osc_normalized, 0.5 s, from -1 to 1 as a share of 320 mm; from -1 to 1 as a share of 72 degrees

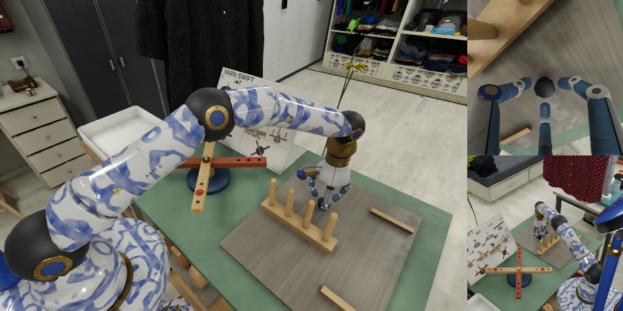R 633 -228 869, 0 0 -100, 92 39 0, 48, tips 0 -32 147, 27 16 146, -28 16 146. Base. Camera 127 -372 1419, 54 56 -63, 70 -72 -4

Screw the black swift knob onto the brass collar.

[0.000, 0.001, -0.025, 0.000, 0.000, 0.000, 0.35, 0.000, 0.008, 0.000, -0.005, -0.003, 0.001, 0.004, -0.001, 0.001, 0.000, 0.000, 0.000]
